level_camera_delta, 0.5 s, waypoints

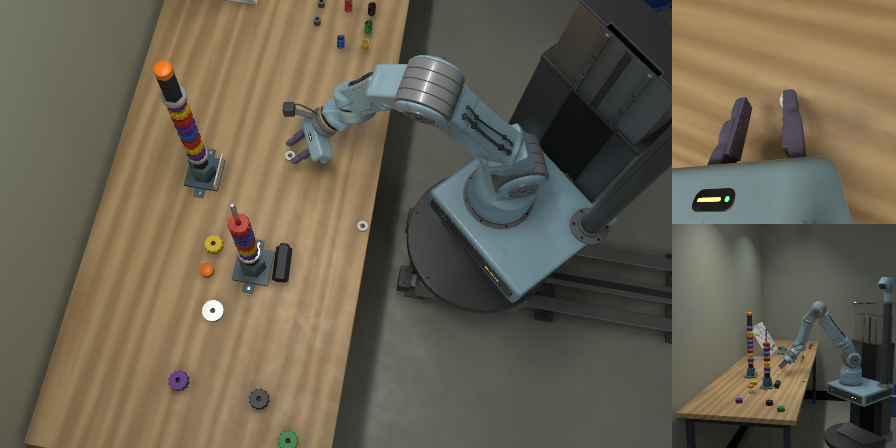R -85 1440 716, -72 67 -19, -25 1 97, 34. Base. Camera 2211, 1 94 34, 100 -1 0

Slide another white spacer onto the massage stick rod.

R499520516500499500500 B500500500
